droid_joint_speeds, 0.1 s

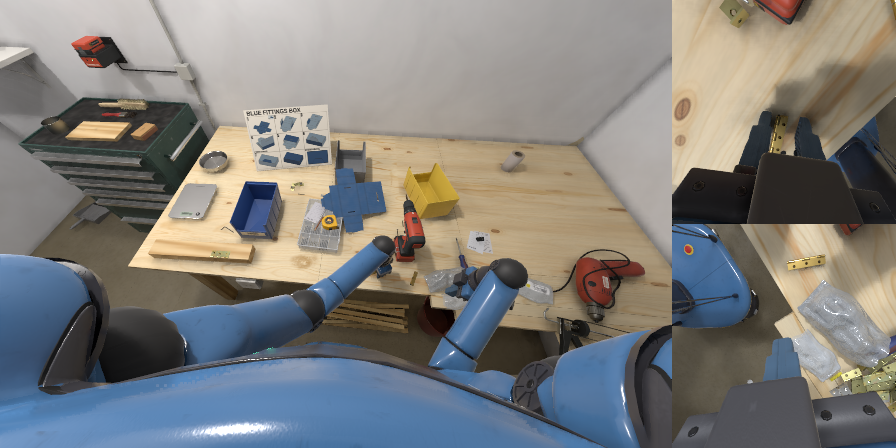R joints 33 -4 118 12 -115 -97, 361 -348 944, 8 18 -98, 93 -37 1, 0. L joints -41 24 59 2 -78 -23, 460 -127 823, 4 -8 -100, -90 -44 0, 29. Torso joints 771. Base. Camera 99 7 1685, 55 6 -83, 10 -99 0

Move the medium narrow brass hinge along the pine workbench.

[0.00, 0.00, -0.01, 0.00, 0.00, 0.00, 1.00, 0.01, 0.00, 0.00, 0.04, 0.01, -0.02, 0.74, 0.000, 0.000, 0.000, 0.00]
